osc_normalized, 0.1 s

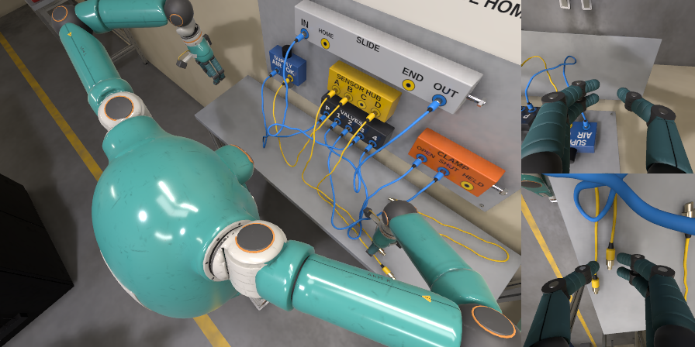R 341 -374 811, 2 -4 -100, 99 -10 3, 24, tips 0 -21 146, 12 20 146, -12 20 147. L 341 328 1058, 13 0 -99, 0 100 0, 25, tips 0 22 145, 12 -20 146, -12 -21 146. Base. Camera 11 -368 1675, 26 44 -86, 72 -68 -13

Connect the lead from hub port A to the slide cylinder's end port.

[0.002, 0.002, 0.000, 0.000, 0.001, -0.006, 0.61, 0.000, 0.000, 0.000, 0.000, 0.000, 0.000, 0.000, 0.000, 0.000, 0.000, 0.000, 0.000, 0.000, 0.000, 0.000, 0.61, 0.000, 0.000, 0.000, 0.000, 0.000, 0.000, 0.000, 0.000, 0.000, 0.000, 0.000, 0.000]
